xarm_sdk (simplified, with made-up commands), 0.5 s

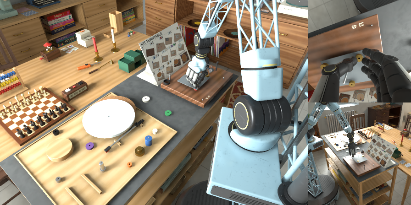R 328 -484 926, 1 -4 -100, 64 77 -2, 12, tips 0 -18 176, 30 16 178, 0 16 178, -30 17 179. Base. Camera 223 590 1709, 25 -70 -67, -95 -32 -1
arm.set_servo_cartesian([327.7, -484.4, 925.7, -178.7, 1.9, 140.0])
arm.set_gripper_position(64)
arm.move_thumb(0.0, -18.5, 175.8)
arm.move_index(30.3, 16.3, 178.3)
arm.move_middle(0.0, 16.4, 178.0)
arm.move_ring(-30.3, 16.7, 178.5)
base.move(0.0, 0.0, 0.0)

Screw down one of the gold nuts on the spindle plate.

arm.set_servo_cartesian([325.9, -485.0, 924.6, -177.8, -0.3, 201.6])
arm.set_gripper_position(68)
arm.move_thumb(0.0, -18.9, 175.8)
arm.move_index(30.3, 16.2, 178.2)
arm.move_middle(0.0, 16.5, 178.6)
arm.move_ring(-30.3, 16.8, 178.5)
base.move(-0.1, 0.0, 0.0)
